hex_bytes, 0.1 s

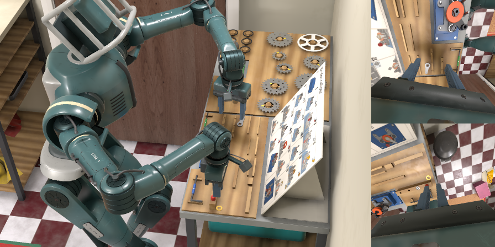R 25 1317 1177, 0 100 0, -25 0 -97, 17. L 83 1328 1520, -2 100 0, -90 -1 44, 61. Base. Camera 1428, -3 67 74, 100 5 0

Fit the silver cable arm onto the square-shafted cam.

800800800800800800D7F7A08018067F97FBA3070F800800800
